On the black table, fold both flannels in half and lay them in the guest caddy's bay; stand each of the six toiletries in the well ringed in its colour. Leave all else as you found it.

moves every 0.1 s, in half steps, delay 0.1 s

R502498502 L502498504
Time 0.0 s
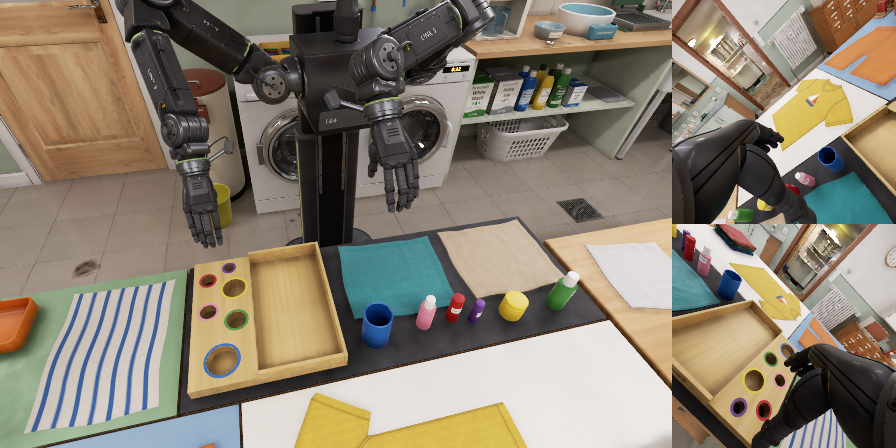C543 R438637393500600500532500405081t513490603i518589604m503590605r489590602l476588586e404546467 L522598377500600500468500595081t513510603i518411604m503410605r489410602l476412586e565549458

B504503505
B515509516
B525515527
B528517530
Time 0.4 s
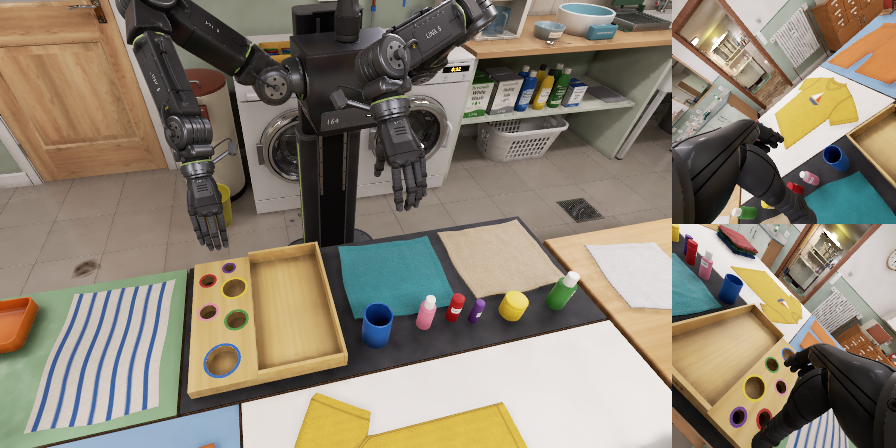C543 R443636389501600500535499406081t513490603i518589604m503590605r489590602l476588586e407546463 L528598377501600500465501594081t513510603i518411604m503410605r489410602l476412586e568549457

B519512522
hold
hold
hold
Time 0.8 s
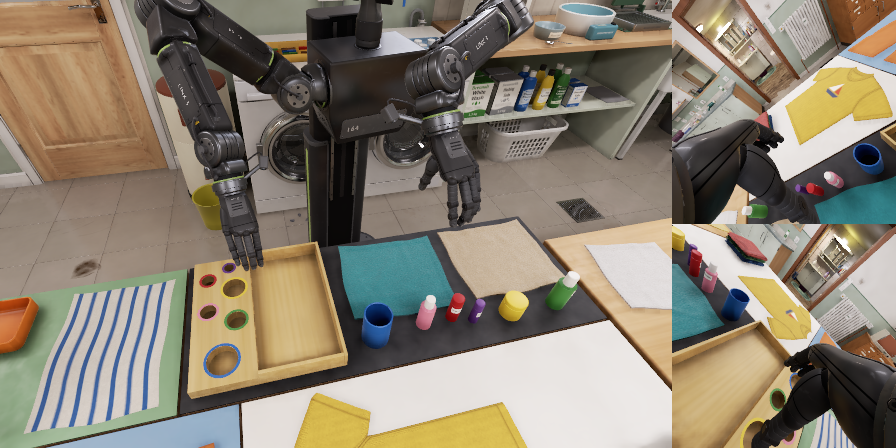C543 R459637379499600501539501408081t513490603i518589604m503590605r489590602l476588586e418546452 L545599371499600501460499592081t513510603i518411604m503410605r489410602l476412586e579549455

L496498504
hold
hold
hold
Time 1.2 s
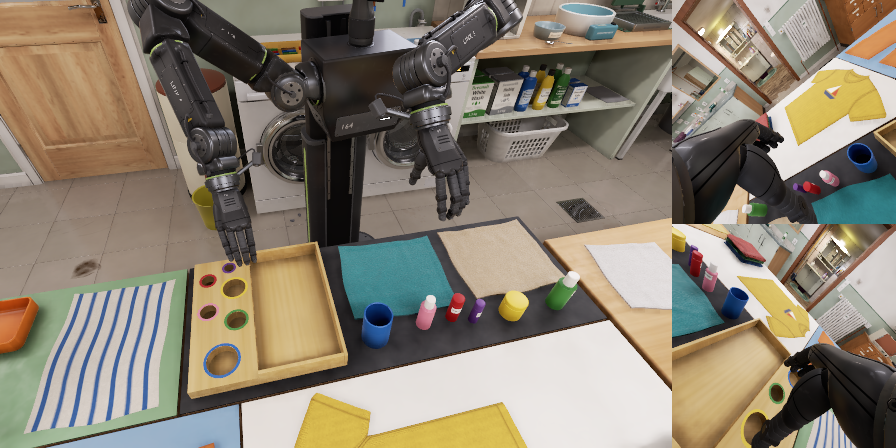C543 R457637380500600501539500408081t513490603i518589604m503590605r489590602l476588586e417546452 L543599372500600501461499592081t513510603i518411604m503410605r489410602l476412586e579550455

hold
hold
hold
hold
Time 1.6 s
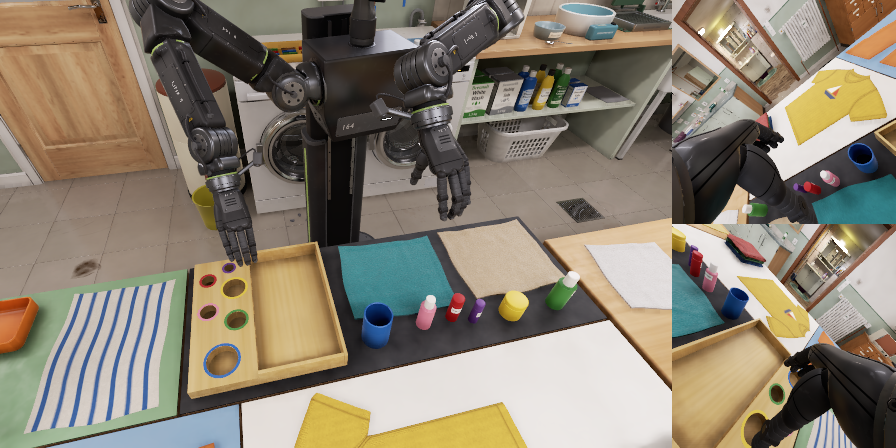C543 R456637381500600500539500408081t513490603i518589604m503590605r489590602l476588586e417546452 L542598372500600500461500592081t513510603i518411604m503410605r489410602l476412586e579549455

hold
hold
Li499500500m500506500r500501500
Li498500500m500528495r500517501l501507503
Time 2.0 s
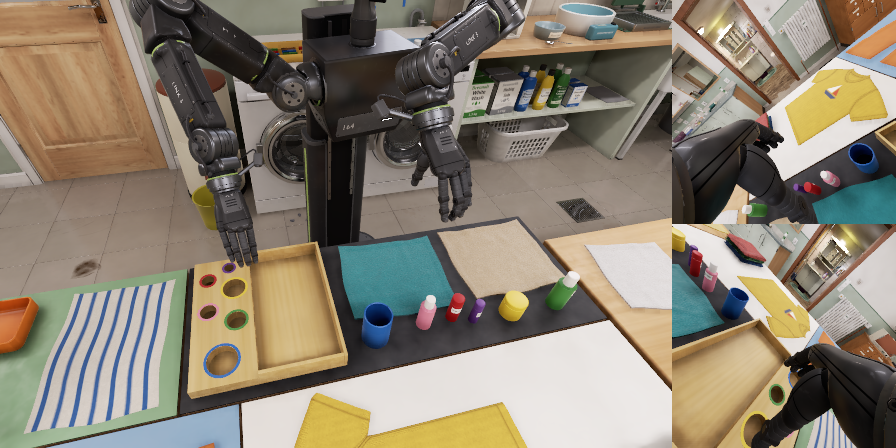C543 R457637381500600500539500408081t513490603i518589604m503590605r489590602l476588586e417546452 L542599372500600500461500592081t513510603i518411604m503411605r489410602l476412586e579550455

Li496500500m501547477r501544489l503531505
Li496500500m502543464r502553464l506551489
Lm502524467r502537457l505546464
Lm501507481r501513468l505523461
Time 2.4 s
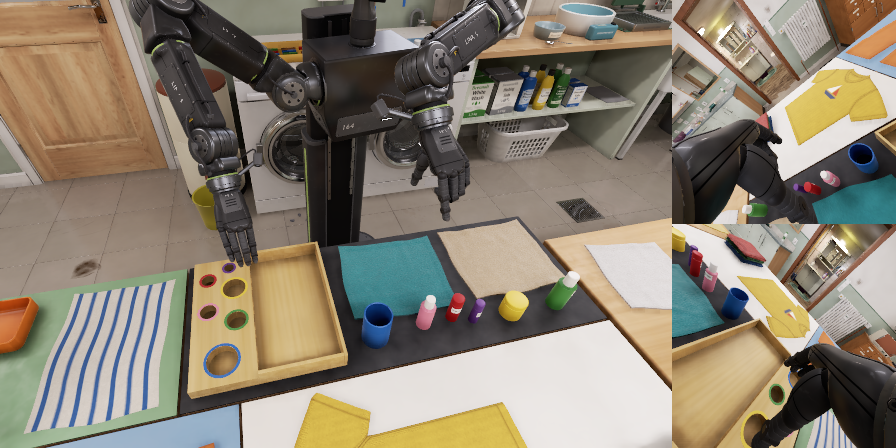C543 R457637381500600500539500408081t513490603i518589604m503590605r489590602l476588586e417546452 L542598372500600500461500592062t513510603i514411604m505460577r491462580l478456585e579550455

Lm500502493l501503476
Lm500501495r500500497l499499492
Lr500500498
Ri499500500m500494500r500499500 Ll500500498
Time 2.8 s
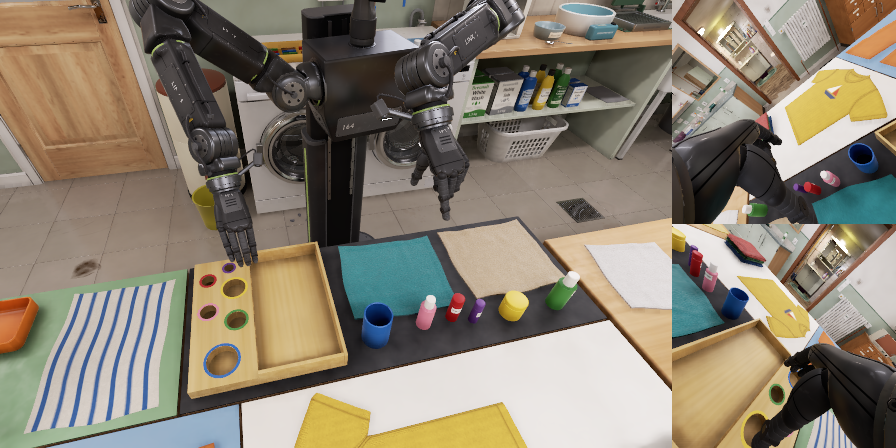C543 R457637381500600500539500408081t513490603i518589604m503590605r489590602l476588586e417546452 L542598372500600500461500592060t513511603i513412604m505464564r491467559l482467551e579550455

Ri497500500m500472495r500483501l501493503 Lr500500498
Ri496500500m501453477r501456489l503469505
Ri496500500m502457464r502447464l506449488 Lr500500499
Rm502476467r502464455l505454464
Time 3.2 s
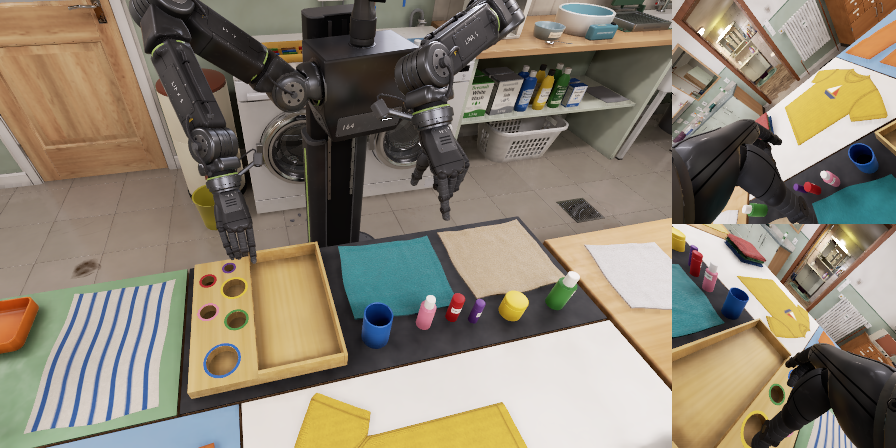C543 R457637381500600500539500408064t513490603i514589604m504544584r490546590l477555590e417546452 L542598372500600500461500592060t513511603i513412604m505464563r491467557l482467550e579550455

Rr501487468l505478461 Lr500499499
Rm500498493r501499488l501497476
Rm500499495l499502493
Rm500500496r500500498l500500498
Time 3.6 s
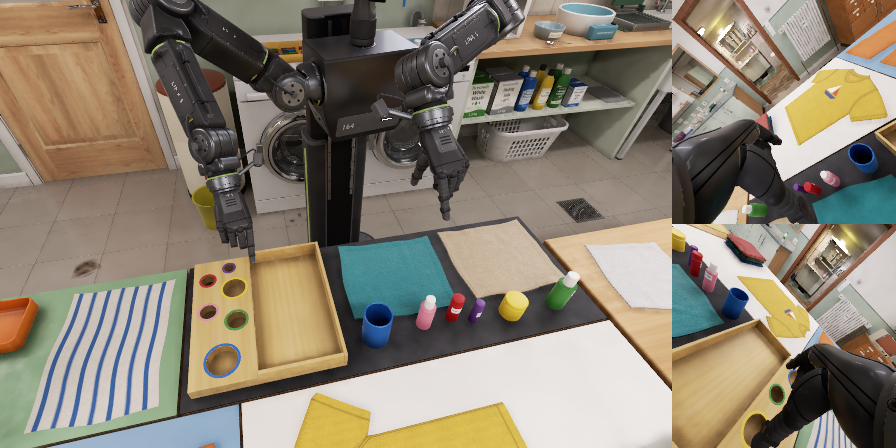C543 R457637381500600500539500408060t513489603i513588604m505536565r492533559l482533552e417546452 L542598372500600500461500592060t513511603i513412604m505464563r491466556l482467550e579550455

Rr500500497l500500498e471530507
Re446560516
Re429586521
Re432594519
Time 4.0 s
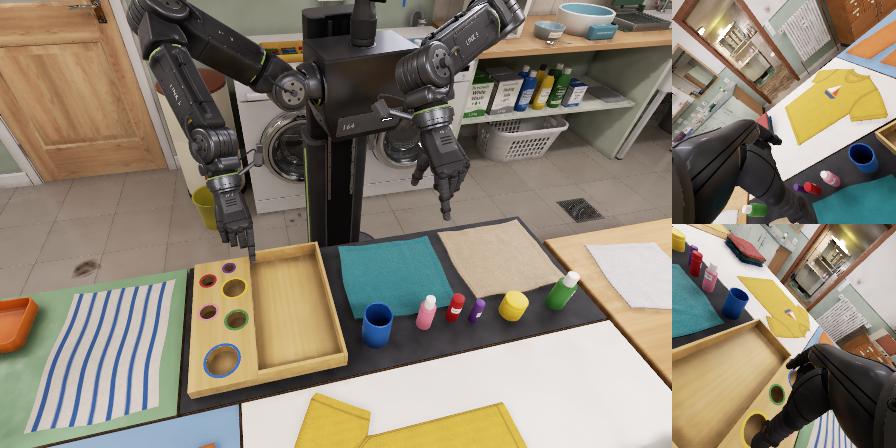C543 R457637381500600500539500408060t513489603i513588604m505537562r492533556l482533550e411553454 L542599372500600500461500592060t513511603i513412604m505464563r491466556l482467550e579550455

Re440596514
Re451592511
Re461588508
Re469582505
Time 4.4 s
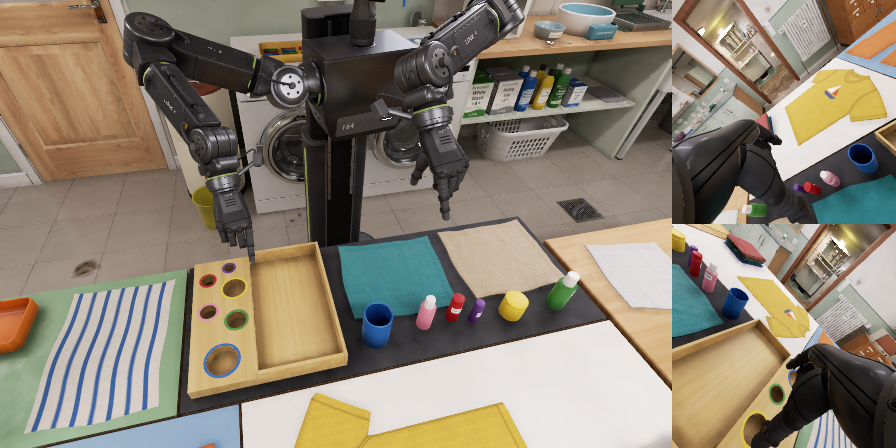C543 R457637381500600500539500408060t513489603i513588604m505537562r492533556l482533550e403565456 L542598372500600500461500592060t513511603i513412604m505464563r491466556l482467550e579549455

Re476576503
Re482570500
Re484564502
R506498503t500503501i500497501e490558495 L504500504t500497501i500503501
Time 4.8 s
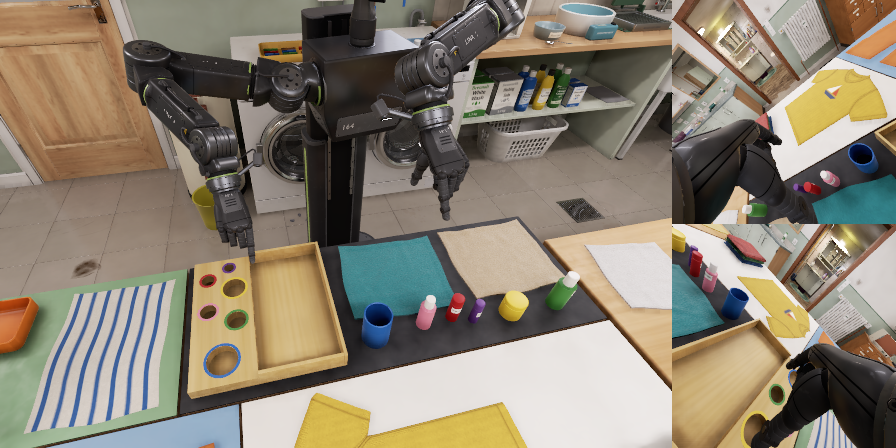C543 R457637381500600500539500408060t513489603i513588604m505537562r492533556l482533550e398578458 L542598372500600500461500592060t513511603i513412604m505464563r491466556l482467550e579550455

R520500504500496502500t500509501i500491501e495540487 L509504509500506500500t500491501i500509501
R542502506498490502500t500511501i500488501e503530474 L516512518498514498500t500489501i500512501e536506502
R575506510498480502500t500512500i500490500 L531524529498524498500t500489500i500510500e567510509
R605508511496474502500t500511500 L544536539498534496500t500489500
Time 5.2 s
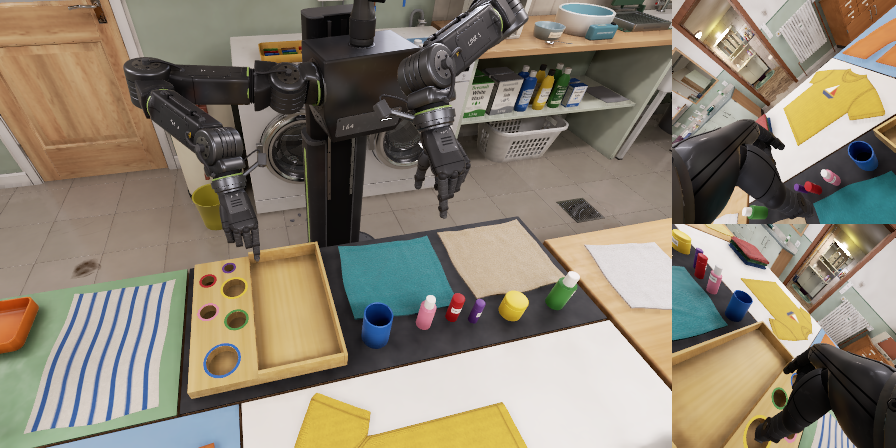C543 R460637381500600500542500409045t513499605i513576607m505537562r492533556l482533550e397586456 L543600374501600500465500594045t513501605i513424607m505464563r491466556l482467550e581550456

R627512512496468502500t500505500i500496499 L553542546496542496500t500495500i500505499
R637512513494466503500t500505500 L555546550496544496500t500495500i500503500
R637512515494466501500t500506500i500496500r500501499 L555546552498546496500t500494500i500504500
R637512515494466501500t501521497i501482498m500500498r500500498l500500499 L557548552498546496500t501479498i501517498m500500498r500500498l500500499
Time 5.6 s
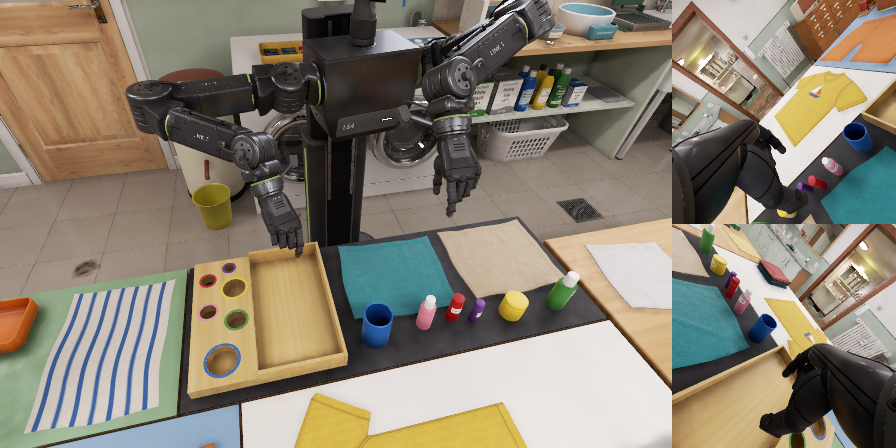C543 R481639383498600497558499419034t513507605i513571605m505537562r492533556l482533550e402593442 L552607381503600497488503599034t513493605i513429606m505464563r491466556l482467550e597551460

R637512515494466501500t500503500i500495500m501500500r500500499l500499500 L557548552498546496500t500496500i500504500m500499500r500500499l501500500e586526541
R639514515494466503500t500495500i500504500 L557548552498546496500t499505500i499496500r500500501
R639512515494466503500t499489501m500500501r500500501l500500501 L557548552499544494500m500500501r500500501l500500501
R639512515494466501500e606548413 L557546552497546494500
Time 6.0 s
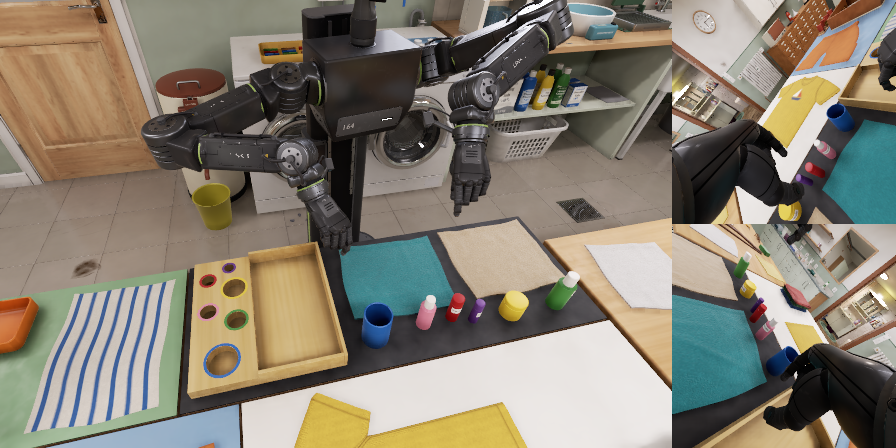C543 R505642385498600493573497432027t513512604i513567605m506537562r492533555l482532550e414604424 L562615389505600495515504599027t513488605i513433606m505463562r492466555l483467550e612555467

R637512515494464501500 L557548552497546494500t500502500
R637512515494464501500e616526430 L557546550498546496500
R637514515494464501500e621520438 L557546550498544496500
R637512515494466501500 L557548550498544496500
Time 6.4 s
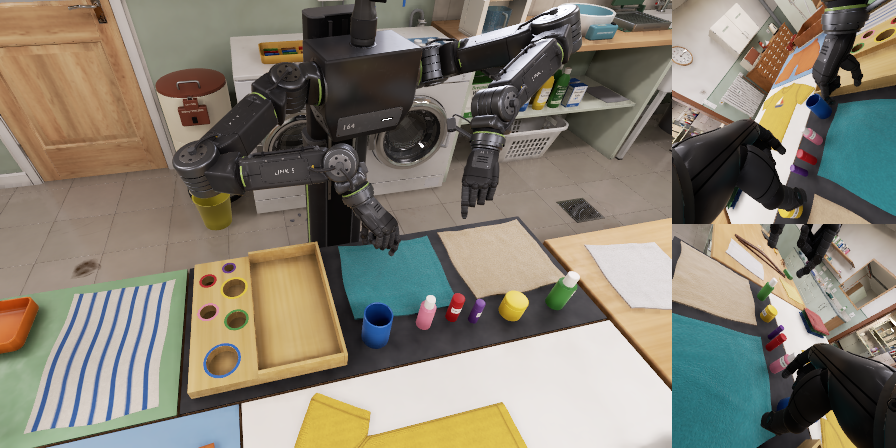C543 R531644387498599490587497451033t512508605i513570605m505537562r492533556l482533550e437612407 L572625398507599491544505589032t512491605i512430605m505464562r492466556l482467550e628564478

R637512515494466501500 L557548550498546496500
R637512515494466501500 L555548552499546494500
R637514513494466501500 L555548550497546494500
R635514512494466501500 L555548550497546494500e537554552
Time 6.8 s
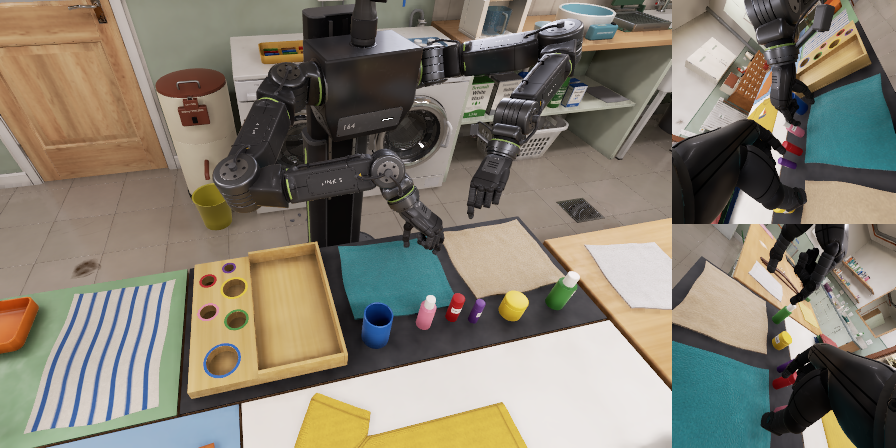C543 R552646389498599487595497468033t512508605i513570605m505537562r492533556l482533550e454615402 L581632405507599488564505577032t512491605i512430605m505464562r492466556l482467550e635571486

R635514512494466501500 L555548550497546494500
R635512512494466501500 L555546550497546494500
R633514512496466502500 L555546550499546494500
R634514510494464499500e631492520 L555548550499546494500
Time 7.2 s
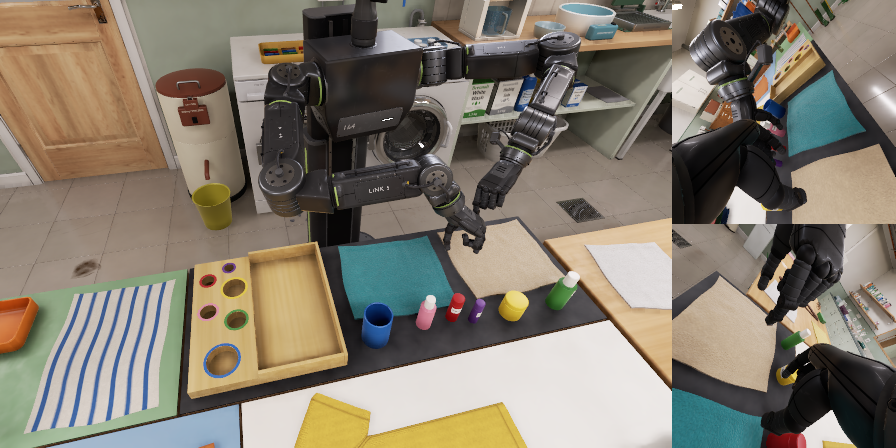C543 R579649391499599483599499490033t512508605i513570605m505537562r492533556l482533550e482616401 L592641415506598484584503554032t512491605i512430605m505464562r492466556l482467550e642583498

R634514510494464499500e632488530 L555550550499546494500
R632520510494466499500e634488542 L553556548496546496500
R622538511494470499500e629494554 L550568543496542496500
R604552509496474500500e616492559 L542578539496536496500
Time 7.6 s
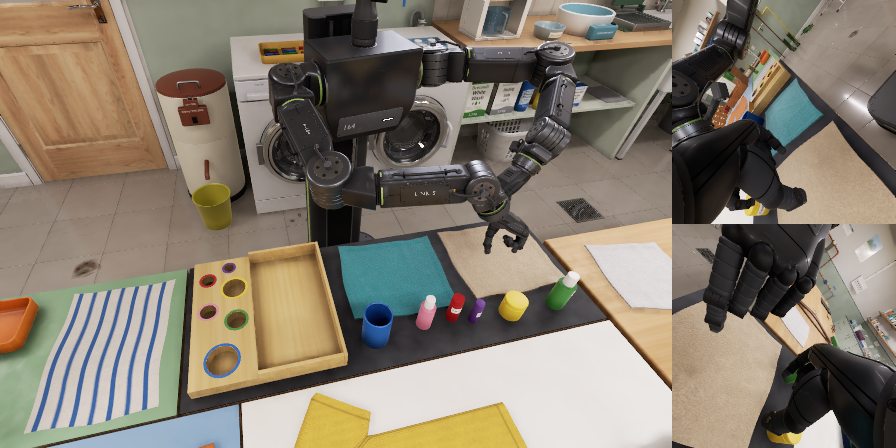C543 R599652393502598481600500509033t512508605i513570605m505537562r492533556l482533550e499614405 L600649422505598481594502533032t512491605i512430605m505464562r492466556l482467550e644589503

R568556503496482500500e581496549 L527574527498526496500
R534548498e549496531 L512558515
R509530495e517498514 L501532506
hold
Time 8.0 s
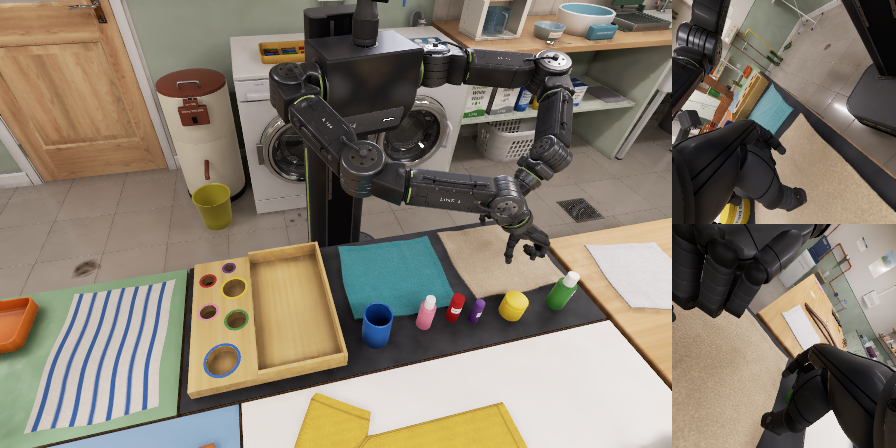C543 R611661394503598480598501519033t512508605i513570605m505537562r492533556l482533550e515613413 L605661426503598480598501519032t512491605i512430605m505464562r492466556l482467550e644595505

hold
hold
hold
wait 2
R494496501
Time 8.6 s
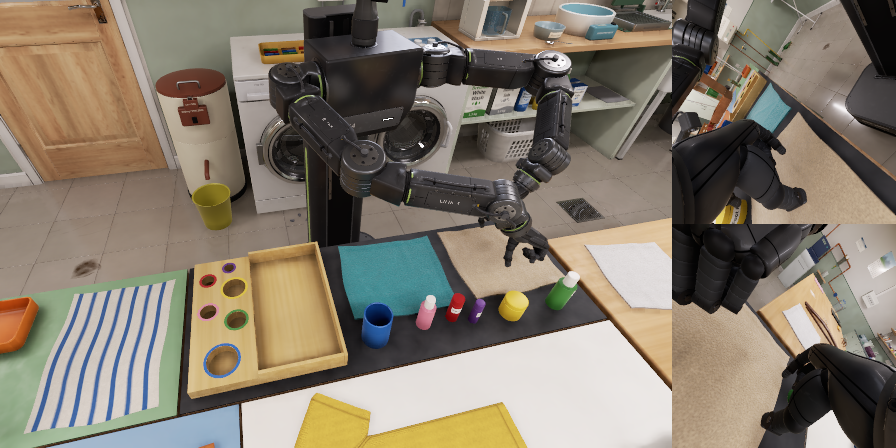C543 R611662393504598480598500519033t512508605i513570605m505537562r492533556l482533550e515613413 L605662426503598480598500519032t512491605i512430605m505464562r492466556l482467550e644596505

L496496502
hold
hold
R496498502
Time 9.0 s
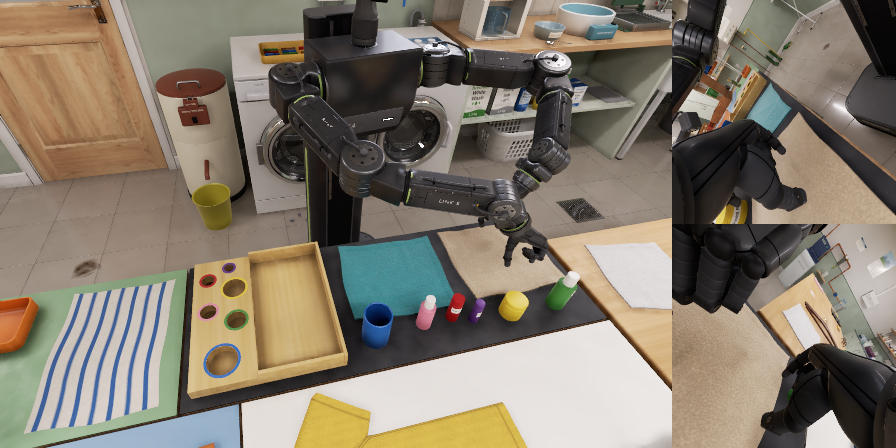C543 R611662393504598480598500519033t512508605i513570605m505537562r492533556l482533550e515612413 L605662426503598480598500519032t512491605i512430605m505464562r492466556l482467550e644595505

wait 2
R500508502500498500500t500498500i500503500 L496510500t500503500i500497500
R504524502500494500500 L496526500500496498500
R506544503500492498500 L496546500500492498500
R508558505500490498500 L498558500500490498500
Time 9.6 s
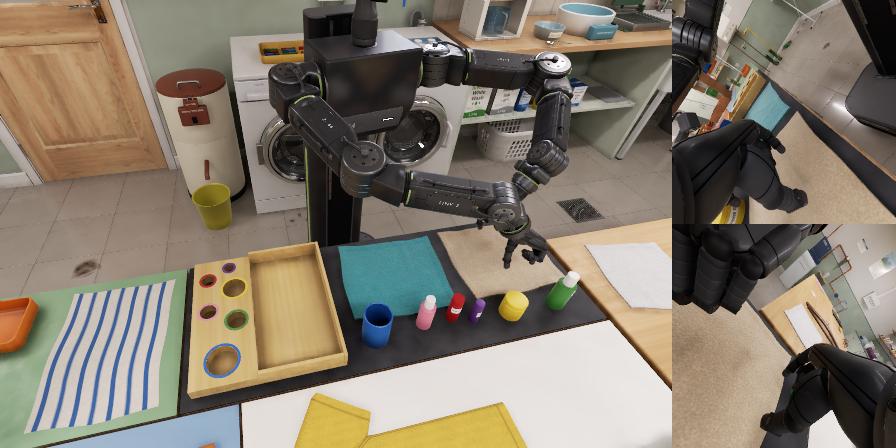C543 R611664393504598480598500520035t512507605i513572605m505537562r492533556l482533550e516613414 L605665426504598480598500520035t512494605i512428605m505464562r492466556l482467550e644596504

R506558505 L498556500
R502548504 L498546500498496500500
R498530502 L498530502
L496514502e499504494
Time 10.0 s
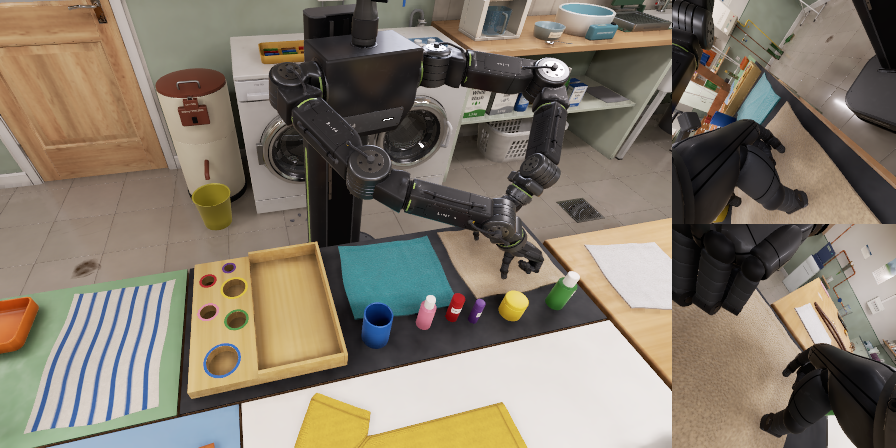C543 R613675393505598480597500524036t512506605i513573605m505537562r492533556l482533550e519619419 L605675426505598480597500524036t512494605i512427605m505464562r492466556l482467550e644600502

Le499494492
hold
Lt501499500
Rt501499500 Li501499500
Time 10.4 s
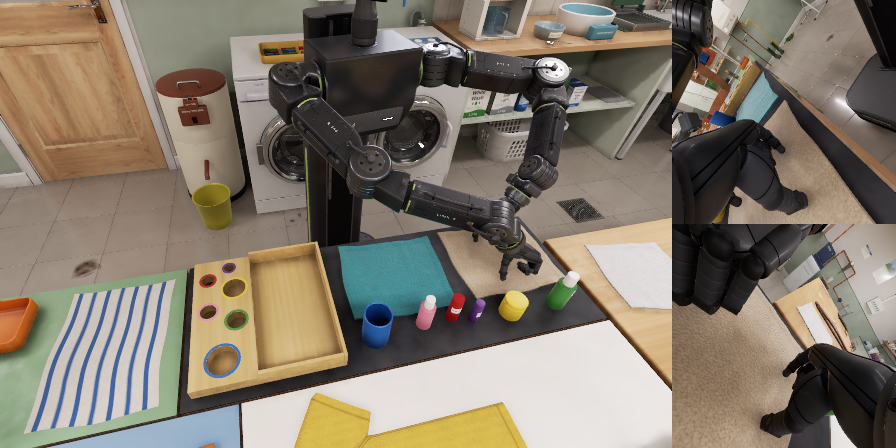C543 R613675394505598480597500524036t512506604i513573605m505537562r492533556l482533550e520619419 L605675426505598479597500524037t512495604i512428605m505464562r492466556l482467550e644600502

Rt501500500i500499500 Li501500500
Rt501505500i500495500 Lt501495500i501504500
R498500500 L498500502
Ri500495500 L498500504i500505500
Ri500495500
Rt500505500i500495500 Lt501495500i500505500
R496500500t501500500i500495500 Lt501495500i501505500
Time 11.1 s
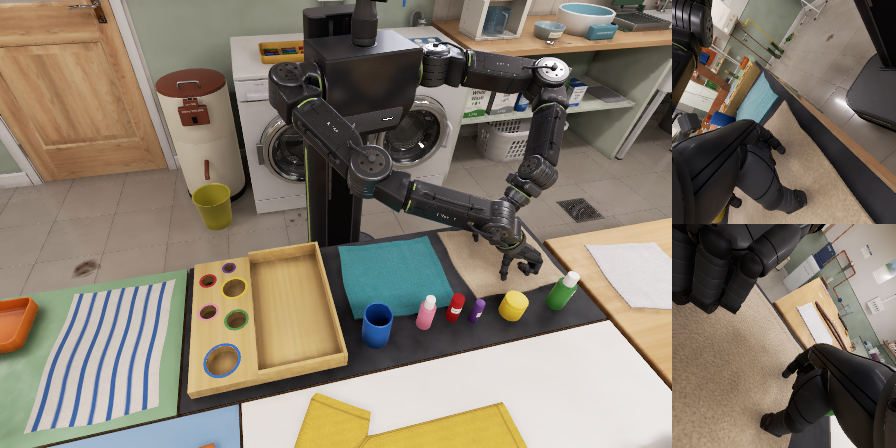C543 R613675393505598480597500524033t513507604i512568605m505537562r492533556l482533550e520619419 L605675426505598479597500524032t511492604i512431605m505464562r492466556l482467550e644599502

Ri500495500
Ri500495500 Lt501495500i501505500
R496500500i500495500 Lt501495500
Ri500495500 Lt501495500i500505500
Ri501495500 Lt501495500
Ri501495500 Lt501495500i500505500
Ri501494500 Li500505500
Ri500494500 Lt501495500i501505500
Rt500501500 Li501506500
Ri500493499 Lt501495500i501506500
Ri500492499
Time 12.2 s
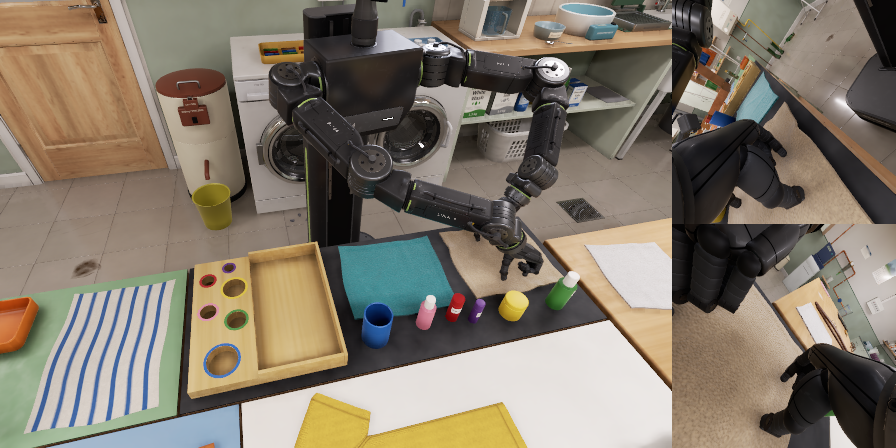C543 R613675393506598480597499524031t513507604i512564606m505537562r492533556l482533550e520619419 L605675426505598479597500524027t511488604i512435606m505464562r492466556l482467550e644599502

Lt501500500i500507500
hold
Ri501494500 Li500508499
Li501509499
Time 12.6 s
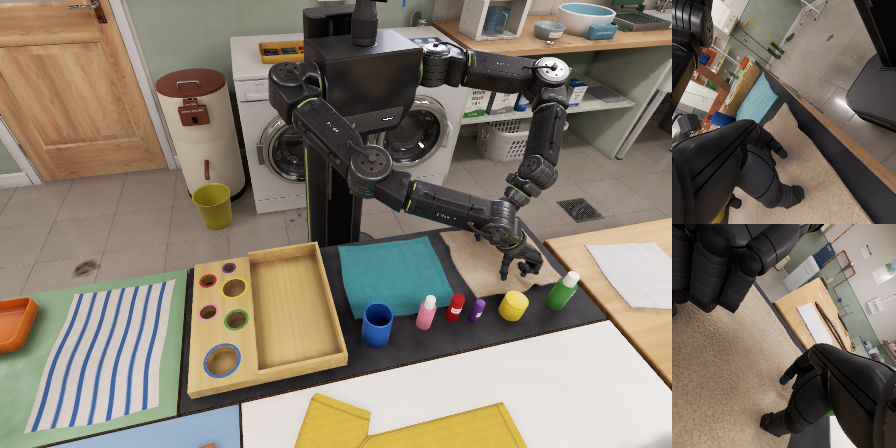C543 R613675393506598480597499524028t513507604i512559606m505537562r492533556l482533550e520619420 L605675426505598479597500524025t511488604i512437606m505464562r492466556l482467550e644599502

Ri501494500 Li501509499
Ri501492499
Ri501492499 Li501507500
Rt500512500i501487497 Li501507500
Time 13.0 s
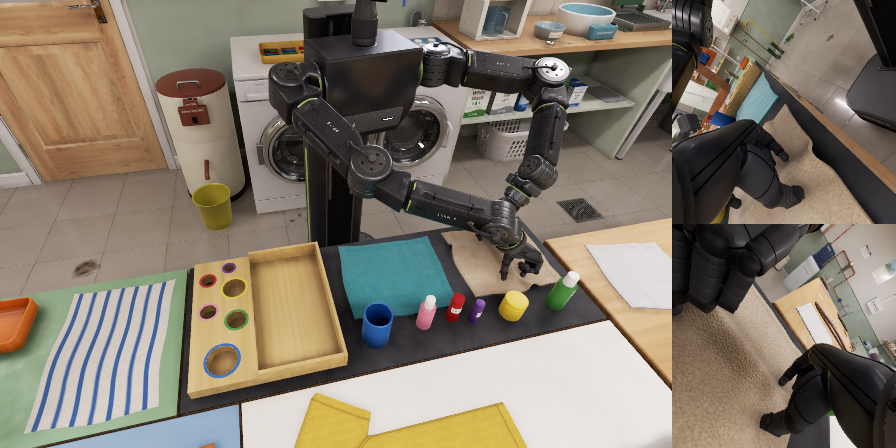C543 R613675393506598480597499524027t513507604i513557606m505537562r492533556l482533550e520619420 L605675426505598479597500524023t511488604i512442606m505464562r492466556l482467550e644599502

Rt502529495i505473489m500500498r500500498l500500498 Li501508499
Rt504543485i508463477m500500497 Lt502497500i501506499
Rt505541482i508469478r500500497l501500498 Lt503479496i504522492m500500499r500500498l500500499
Rt504533483i506476482m500500497l501501498 L500502502t504464489i507535483m500500497l501500498
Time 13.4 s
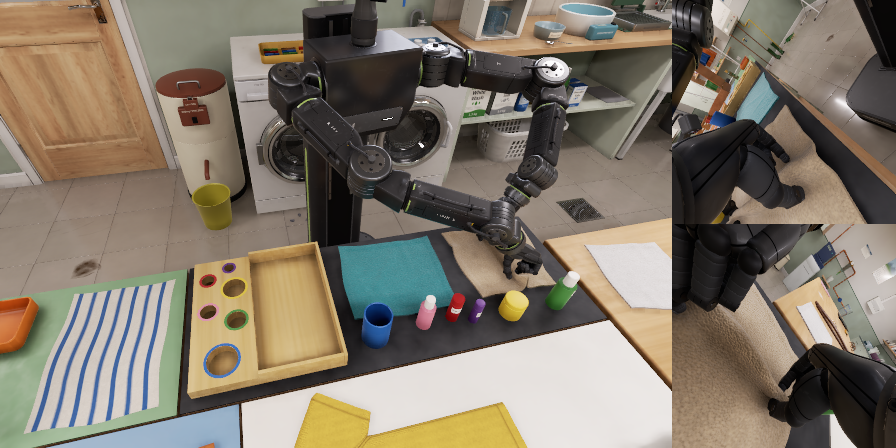C543 R613675393505598480597500524000t513524603i515537600m505537560r492533554l482533548e520619419 L605675426505598479597500524016t512485604i513448605m505464562r492466555l482467550e644599502

Ri506475482r500500498 Lt505458481i508539474r500500497
Rt504534483i506474481m500500497r500500498l500500498 Lt504467483i506527480m500500497l501500498
Rt505536481i507472479r500500498l500500498 Lm500500497r500500498l501500498
Rt505537480i507470478m500500497r500500498 Lt504467483i506528480r500500498
